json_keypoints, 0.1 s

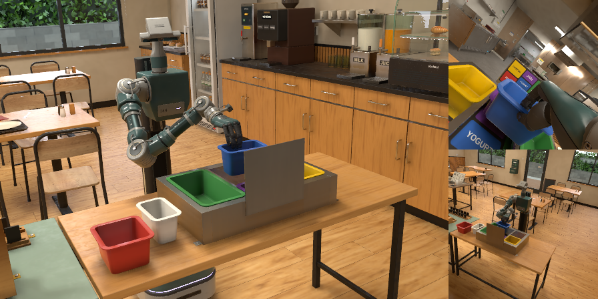R 622 63 232, 47 5 -88, 87 15 47, 0, tips 13 37 124, 18 52 125, 5 51 124, -12 47 121, -28 49 109. Base. Camera 2056 -808 756, -83 47 -31, 50 86 -4
{"arm": {"points": [565.3, 56.9, 337.3, 613.2, 61.6, 226.9, 630.6, 64.5, 236.4], "thumb": [13.4, 36.8, 123.7], "index": [18.1, 51.8, 125.5], "middle": [4.6, 51.1, 123.7], "ring": [-11.8, 47.2, 121.5], "little": [-27.7, 49.2, 108.7]}, "base": [0.0, 0.0, 0.000]}

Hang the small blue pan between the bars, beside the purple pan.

{"arm": {"points": [557.2, 60.3, 331.8, 606.2, 67.1, 222.0, 623.3, 70.7, 231.6], "thumb": [13.9, 53.9, 117.6], "index": [19.5, 35.3, 118.4], "middle": [4.7, 50.1, 123.3], "ring": [-12.1, 44.1, 119.8], "little": [-27.4, 48.7, 108.5]}}
